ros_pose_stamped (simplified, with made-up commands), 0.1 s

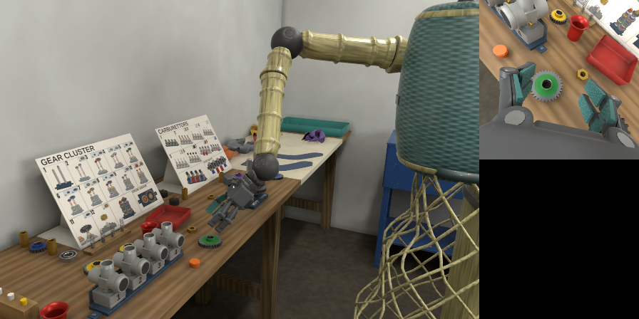R 733 253 73, 64 26 -73, 38 -93 0, 87. Base. Camera 392 1340 601, 23 -93 -28, -97 -24 2
pose: {position: {x: 0.7327, y: 0.2530, z: 0.0726}, orientation: {x: -0.912, y: -0.178, z: -0.363, w: 0.069}}
gripper: {position: 0.0875}
base: {forward: 0.0000, left: 0.0000, turn_left: 0.000}

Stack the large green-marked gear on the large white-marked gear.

pose: {position: {x: 0.7398, y: 0.2736, z: 0.0643}, orientation: {x: -0.904, y: -0.213, z: -0.360, w: 0.088}}
base: {forward: 0.0001, left: 0.0000, turn_left: 0.000}
